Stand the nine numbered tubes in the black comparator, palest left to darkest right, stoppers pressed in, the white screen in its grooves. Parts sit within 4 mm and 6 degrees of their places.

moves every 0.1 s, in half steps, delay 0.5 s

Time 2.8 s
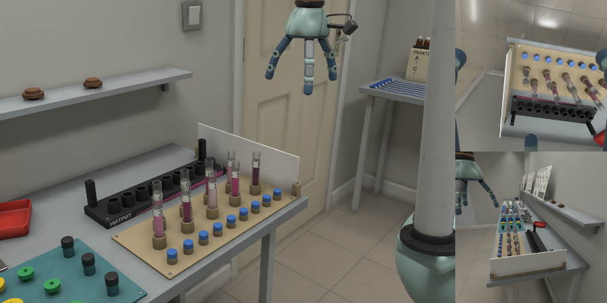C523 R539555478500600500411500455142t500418647i571541647m429541647e608458434

hold
B500501501
B501505505
B502511509
B503516514
B503521518
B504525522
B504528525
B504531528
B505534530
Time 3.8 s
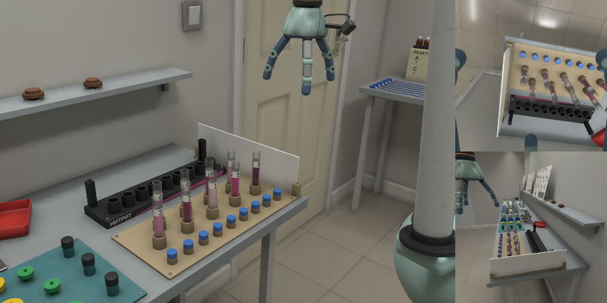C523 R536555476499600500412499453142t500418647i571541647m429541647e603458433

B505536532
B505537533
B505537533
B505536532
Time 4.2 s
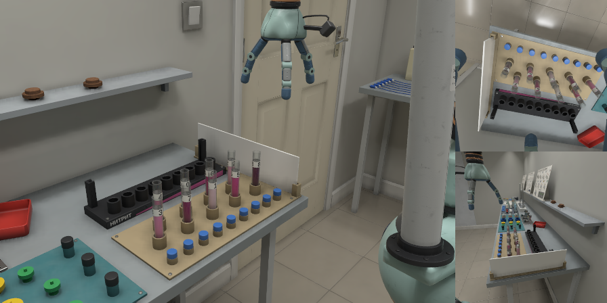C523 R522555467500600500415500447142t500418647i571541647m429541647e592458428

B505534531
B505532529
B505529526
B504526523
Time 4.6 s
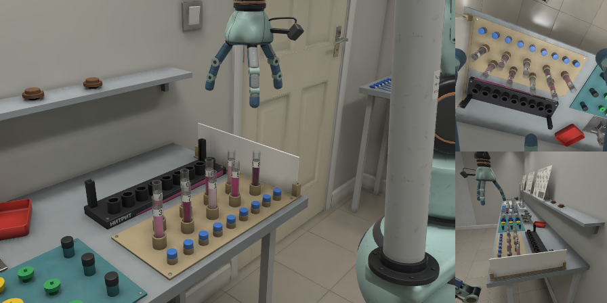C523 R503555452500600500421500439142t500418647i571541647m429541647e577458421

B503522519
B503518516
B502513511
B501507507
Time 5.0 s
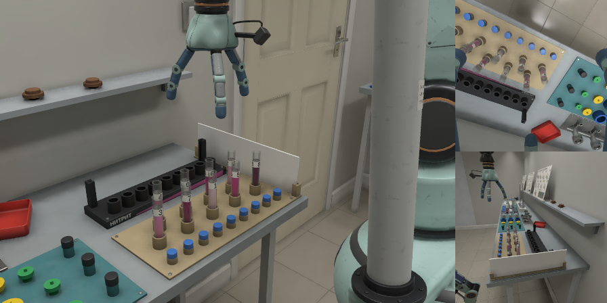C523 R487555437500600500427500432142t500418647i571541647m429541647e564458413

hold
hold
hold
hold
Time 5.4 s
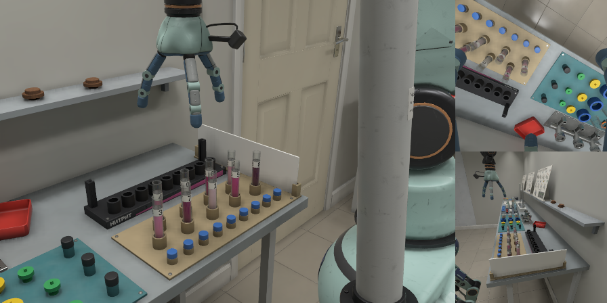C523 R478555427500600500431500428142t500418647i571541647m429541647e557458408

hold
hold
hold
hold
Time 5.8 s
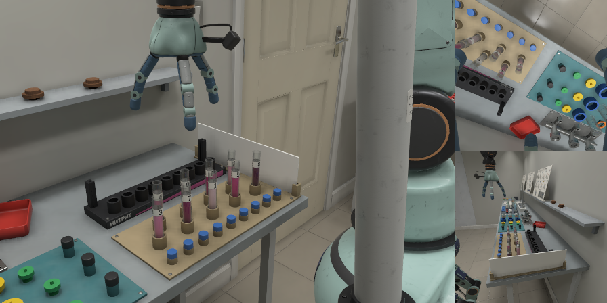C523 R478555426500600500431500427142t500418647i571541647m429541647e557458407

hold
hold
hold
hold
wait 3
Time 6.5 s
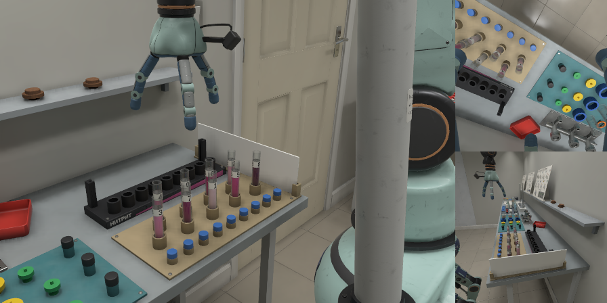C523 R478555426500600500431500427142t500418647i571541647m429541647e557458407

hold
R499510512500502500500t500508500i493496500m507496500
R498520524500504500500t500512500i490494500m510494500
R496526534500504500500t500511500i490495500m510495500
R496530540500504500500t500508499i491495499m509495499
R496532542500506500500t500506500i491495500m509495500
R496532540500506500500t500505500i491494500m509494500
R496532540502506500500t500506500i490494500m510494500
R496532542502506500500t500507500i490494500m510494500
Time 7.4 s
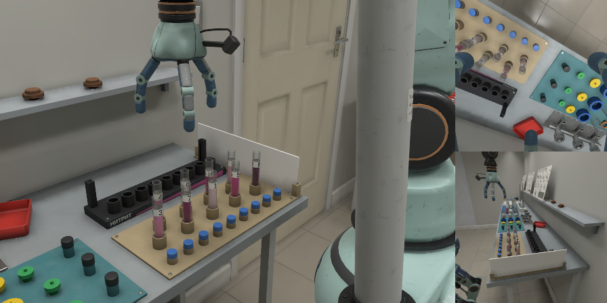C523 R477559430500600500430500429125t500429647i561535647m439535647e554459408

R496532542500506500500t500508500i490494500m510494500
R496532542500506500500t500508500i490494500m510494500
R496532540500506500500t500508500i490494500m510494500
R496532540500506500500t500508500i489494500m511494500
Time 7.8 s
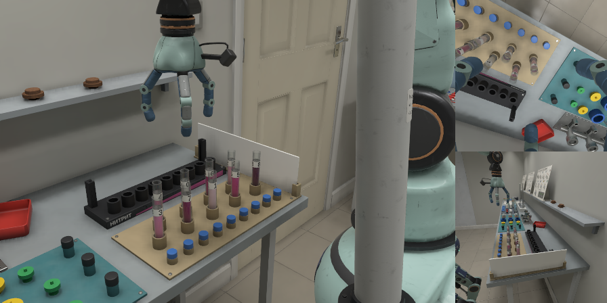C523 R477566439500600500427500432103t500437647i550529647m450529647e548460411

R496532542502506500500t500508500i489494500m511494500
R496532542502506500500t500512500i489494500m511494500
R496532540500506500500t500512500i491495500m509495500
R496534540500506500500t500512500i495497500m505497500
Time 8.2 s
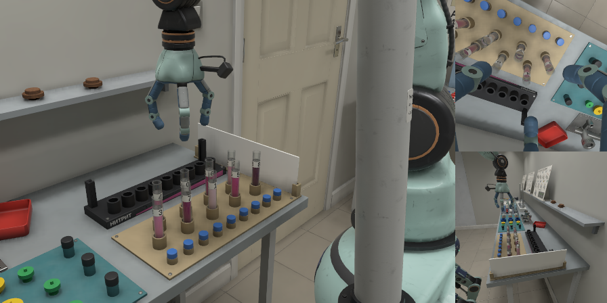C523 R476573449500600499424499435077t500447647i538522647m462522647e541462416

R497536538502506500500t500512500i497498500m503498500
R497536536502506500500t500504499i494497498m506497498
R497540530500506500500t500515495i480488490m520488490
R496544526500506500500t500505499i495497498m505497498
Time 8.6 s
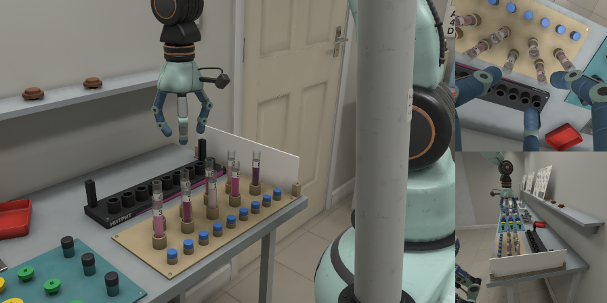C523 R475580458500600499421499439049t500461647i525515647m475515647e535466421

R497548520500506500500t500516494i485491491m515491491
R499550514502506500500t500497503i511506505m489506505
R501544506502506500500
R501534502500504500500
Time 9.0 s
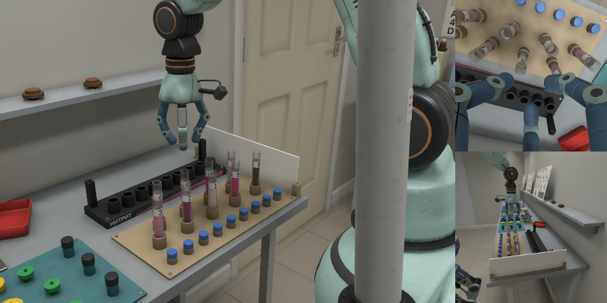C523 R474589466500600499418499443027t500473645i516509644m484509644e529470427

R500520500t500498501
hold
R500500500i501501500m499501500
hold
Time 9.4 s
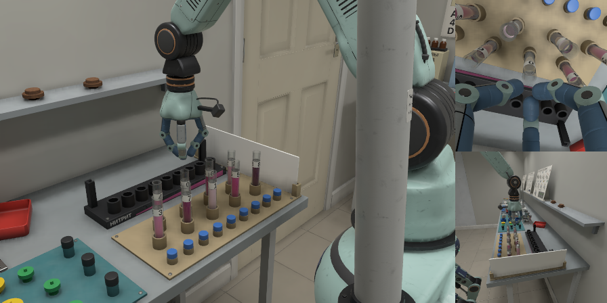C523 R474599469500600499416500446024t500477646i516509645m484509645e524474432

R500504500t500506500i496498500m504498500
R502524500
R504544501t500506500i496498500m504498500
R502540500t500506500i496498500m505498500
R500526500t500506500i496498500m504498500
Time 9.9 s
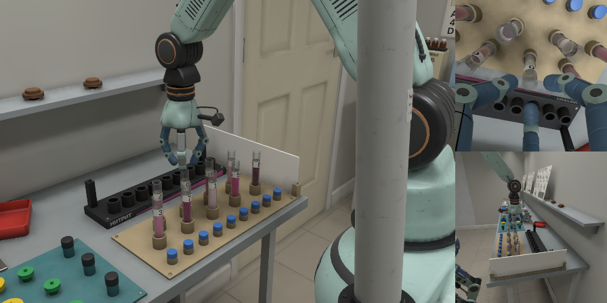C523 R474602469500600499415500447034t500475647i522512647m478512647e523476433

R500512500t500506500i496497500m504497500
Rt500506500i495497500m504497500
Rt500504497i495497497m505497497
R500500500t500511493i486492491m515492491
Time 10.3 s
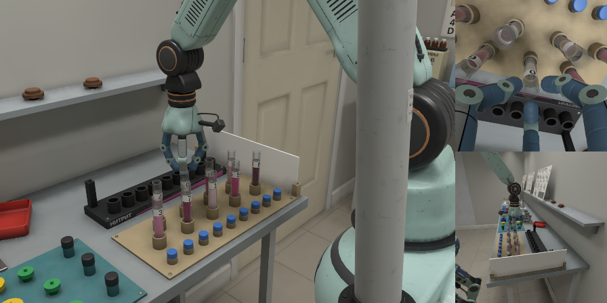C523 R475608469500600499415500447024t500482647i518510647m482510647e520479436

R500490500t500518489i478487485m523487485
R500474500t500519489i477487484m523486484
R500458500
R498448500
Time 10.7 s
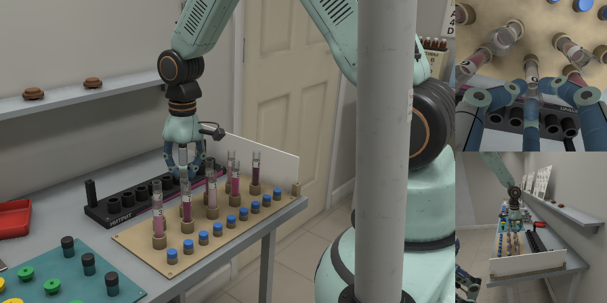C523 R475610469500600499415500447016t500487648i515509647m485509647e519479436

R488446499i478487485
R474448498t500518490m523487485
R445468497
R416486498
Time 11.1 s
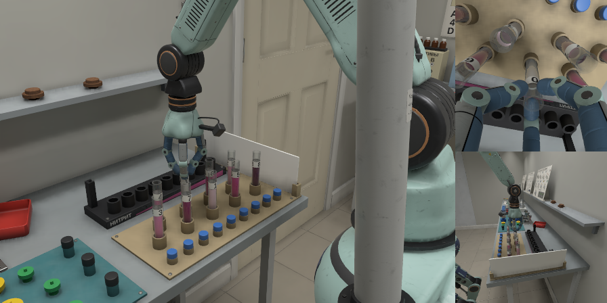C523 R475605469500600499415500447013t500488646i514508646m487508646e521477434

R398498496
R390502496
R390502496
R396502495
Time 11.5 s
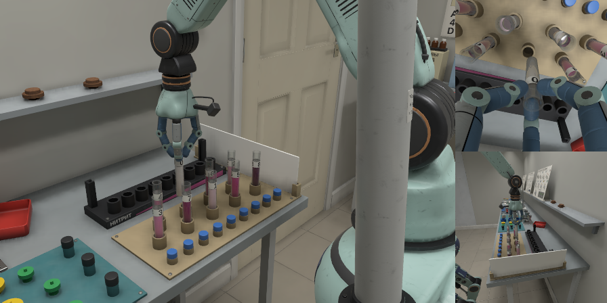C523 R468595469500600499415500447013t500488646i514508646m487508646e523475431

R421502495501500502500
R449502498
R475500500
hold
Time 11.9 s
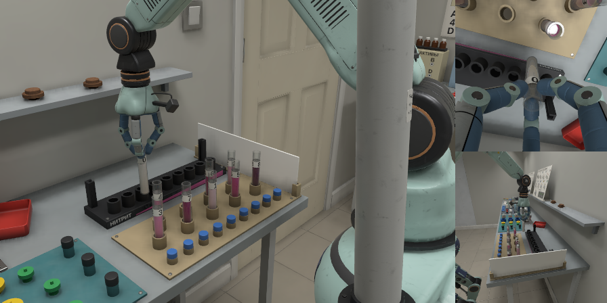C523 R445595468501600499415500447013t500488646i514508646m487508646e510485433

hold
hold
hold
R502510499
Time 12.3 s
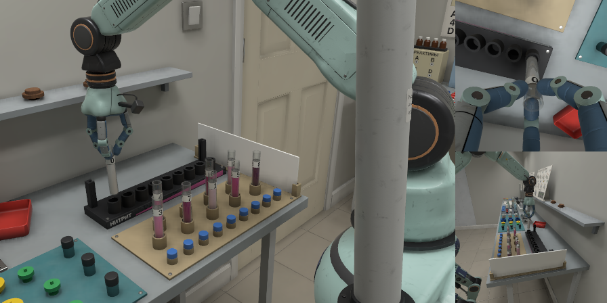C523 R433595468500600500415500447013t500488646i514508646m487508646e502492434

R504522499501500502500
R502526500
R500526500
R500532500
R500536500
